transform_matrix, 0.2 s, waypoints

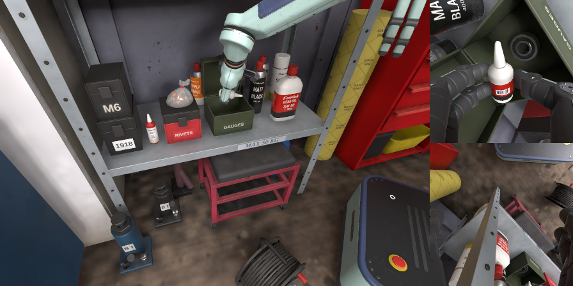R 409 -189 341, 0 0 -100, 0 100 0, 152, tips 0 -92 177, 15 90 178, -15 90 178. L 838 -35 138, 29 -43 -86, -9 88 -47, 25, tips 0 24 176, 15 -23 178, -15 -23 178. Camera 527 628 523, 37 -66 -65, -88 -48 -1
right matrix: -1.000 0.000 0.000 0.409 0.000 1.000 -0.001 -0.189 0.000 -0.001 -1.000 0.341; gripper: 0.152; thumb: 0.000 -0.092 0.177; index: 0.015 0.090 0.178; middle: -0.015 0.090 0.178
left matrix: -0.954 -0.090 0.285 0.838 -0.211 0.879 -0.428 -0.035 -0.212 -0.469 -0.857 0.138; gripper: 0.025; thumb: 0.000 0.024 0.176; index: 0.015 -0.023 0.178; middle: -0.015 -0.023 0.178

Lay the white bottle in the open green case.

right matrix: -1.000 0.000 0.000 0.409 0.000 1.000 0.000 -0.189 0.000 0.000 -1.000 0.341
left matrix: -0.955 -0.007 0.296 0.842 -0.129 0.910 -0.395 -0.043 -0.267 -0.415 -0.870 0.126; gripper: 0.010; thumb: 0.000 0.006 0.169; index: 0.015 -0.010 0.173; middle: -0.015 -0.009 0.173
